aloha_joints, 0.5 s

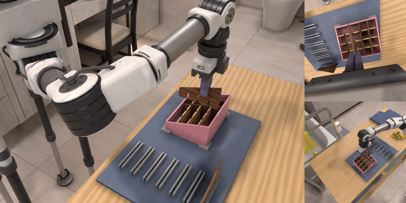R joints 26 106 -75 107 -70 98 -100, 628 233 154, 0 0 -100, -9 100 0, 3. Torso joints 572. Camera 886 -353 640, -46 61 -64, 80 60 0
[0.448, 1.856, -1.316, 1.870, -1.224, 1.718, -1.744, 0.03, 0.572]

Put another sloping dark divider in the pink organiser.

[0.451, 1.841, -1.333, 1.885, -1.241, 1.704, -1.739, 0.00, 0.572]
